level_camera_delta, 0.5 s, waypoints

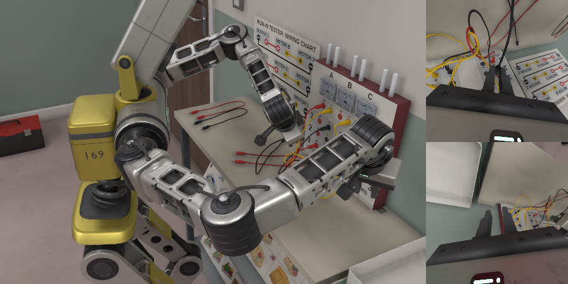R 321 564 720, 24 88 40, -86 0 50, 23. L 227 632 1070, 34 71 62, -37 -50 78, 10. Base. Camera 798, -1 52 85, 100 1 0

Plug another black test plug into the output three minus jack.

R500500500 L558589527500501500490 B500500500
